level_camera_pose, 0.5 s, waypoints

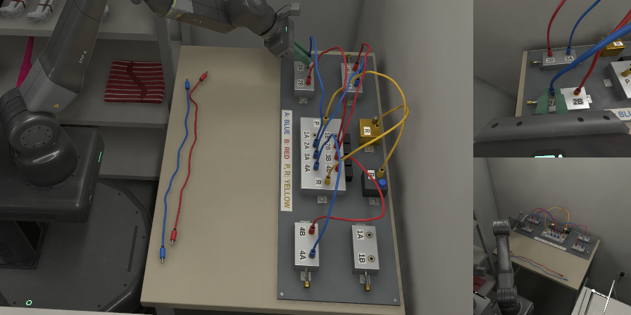R 181 1071 1071, 70 71 -4, -6 0 -100, 11. Base. Camera 1948, 0 82 57, 100 0 0
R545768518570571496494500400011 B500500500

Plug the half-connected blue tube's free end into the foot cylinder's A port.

R545770517571570496494500400000
